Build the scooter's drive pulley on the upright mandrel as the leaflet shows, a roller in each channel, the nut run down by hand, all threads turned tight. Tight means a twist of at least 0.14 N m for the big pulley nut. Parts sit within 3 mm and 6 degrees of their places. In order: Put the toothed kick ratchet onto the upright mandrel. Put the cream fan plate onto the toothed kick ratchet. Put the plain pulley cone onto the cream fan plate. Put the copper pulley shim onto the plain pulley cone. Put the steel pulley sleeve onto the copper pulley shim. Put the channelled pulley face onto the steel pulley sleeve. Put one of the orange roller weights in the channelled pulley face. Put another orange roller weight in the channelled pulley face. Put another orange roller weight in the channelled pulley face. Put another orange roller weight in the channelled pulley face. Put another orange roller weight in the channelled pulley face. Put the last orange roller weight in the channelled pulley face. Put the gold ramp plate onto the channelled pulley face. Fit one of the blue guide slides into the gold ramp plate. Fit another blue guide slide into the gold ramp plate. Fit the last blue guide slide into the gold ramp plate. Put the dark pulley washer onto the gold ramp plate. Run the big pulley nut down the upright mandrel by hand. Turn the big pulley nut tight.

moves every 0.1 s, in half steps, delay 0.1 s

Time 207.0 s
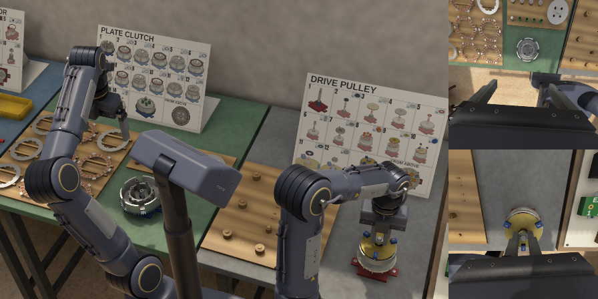C544 R580830495500600500592500462018e523734456 L407773548500600500593500462110e395737474

R502500499500608500500
R502500499500610500500
R502500499500608500500e461534564
R502500499500610500500
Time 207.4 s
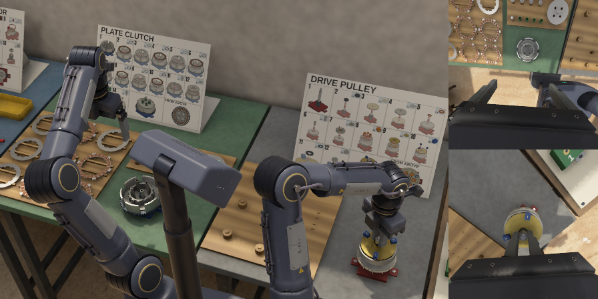C544 R580830496500600501536500407018e514739468 L407773548500600500593500462110e395737474

R502500499500608500500
R502500496498608501500
R502500496498610501500e475550558
R502500496500612500500
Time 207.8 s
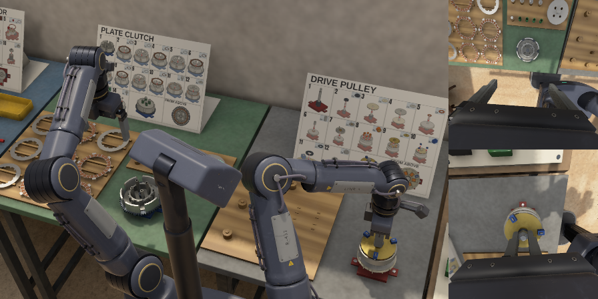C544 R580831496500600500458500409018e507747481 L407773548500600500593500462110e395736474

R502498496500612500500
R502498496500608500500e487554551
R502500496498610501500
R502498496498608501500
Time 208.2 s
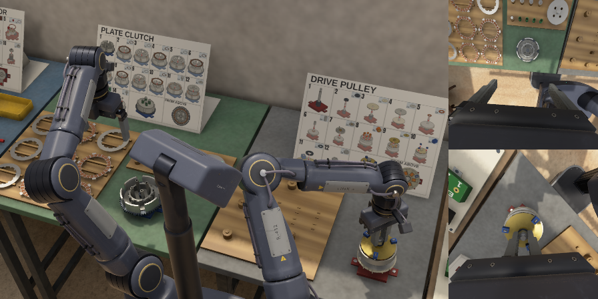C544 R580831496500600501405500468018e503758492 L407773548500600500593500462110e395737474

R500500497498610501500
R500500497499610498500e497556538
R500500497499604498500
R500500497500566500500
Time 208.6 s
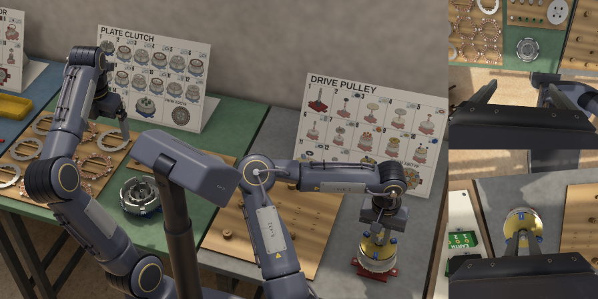C544 R580831496500600501411500546018e502769500 L407773548500600500593500462110e395737474

hold
hold
hold
R499500496500500500510
hold
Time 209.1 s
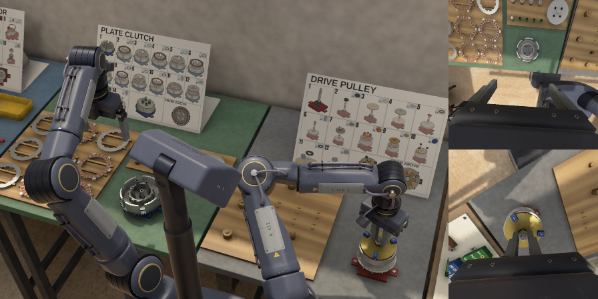C544 R580831496500600500428500569018e502773502 L407773548500600500593500462110e395737474

hold
hold
hold
R502498499
R502498499500476500500
